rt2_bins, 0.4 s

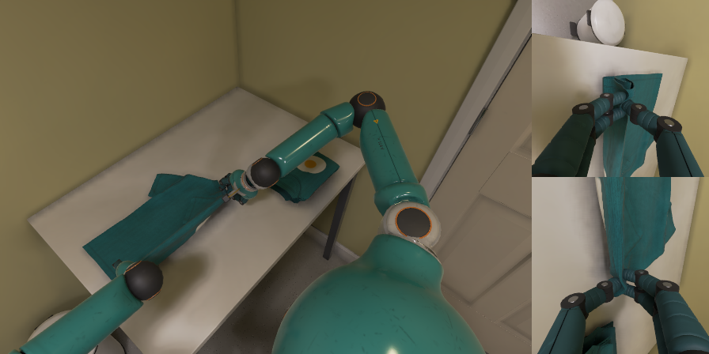R 563 -146 854, 59 5 -80, 80 7 60, 0, tips 0 -5 142, 12 8 145, -12 7 145. L 534 212 855, 60 6 -79, 79 8 61, 0, tips 0 10 145, 12 0 147, -12 1 146. Base. Camera 39 233 1646, 46 -47 -75, -71 -70 1

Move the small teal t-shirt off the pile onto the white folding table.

0 123 128 123 128 130 128 255 128 128 128 128 128 128 128 128 128 123 127 123 128 129 128 255 128 128 128 128 128 128 128 128 128 128 128 128
